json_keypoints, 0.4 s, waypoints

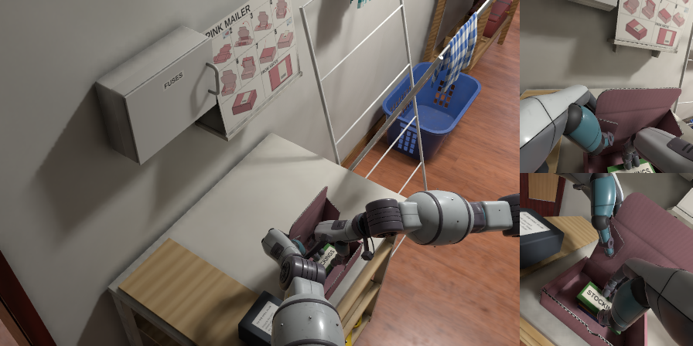R 612 17 840, 2 2 -100, 99 16 2, 26, tips 21 34 154, 30 83 154, 6 79 154. L 680 90 921, 2 -64 -77, -100 -2 -1, 7, tips 22 -43 152, 29 -71 154, 6 -71 154. Base. Camera 249 826 2094, 41 -55 -73, -80 -60 0
{"right": {"points": [609.5, 15.0, 959.8, 589.4, 13.2, 839.3, 635.1, 20.6, 840.4], "thumb": [21.3, 34.3, 153.5], "index": [29.6, 82.7, 154.3], "middle": [5.6, 79.3, 153.8]}, "left": {"points": [677.3, 166.3, 1013.2, 666.3, 89.3, 920.8, 693.7, 89.9, 921.1], "thumb": [21.8, -43.2, 152.0], "index": [29.2, -70.7, 153.8], "middle": [6.2, -71.3, 153.6]}, "base": [0.0, 0.0, 0.000]}

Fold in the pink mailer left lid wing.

{"right": {"points": [610.6, 15.6, 948.2, 589.0, 12.4, 828.2, 632.0, 19.5, 828.2], "thumb": [21.3, 37.1, 152.5], "index": [29.6, 81.6, 154.2], "middle": [5.7, 80.3, 153.7]}, "left": {"points": [674.6, 166.3, 1011.8, 649.7, 89.1, 919.2, 704.6, 90.1, 919.8], "thumb": [21.5, -28.3, 153.1], "index": [29.1, -86.5, 153.9], "middle": [6.2, -86.1, 153.6]}}
